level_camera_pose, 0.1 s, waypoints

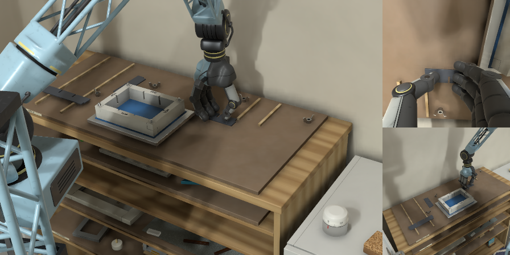R 16 970 1584, 1 100 0, -82 1 57, 28, tips 0 -27 176, 30 25 178, 0 25 178, -30 25 178. Camera 1010, -3 54 84, 100 6 0
R504743646501600500418501557028t500500500i500500500m500500500r500500500

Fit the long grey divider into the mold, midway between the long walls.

R505743643500600499418500557029t500499500m500501501r500501500
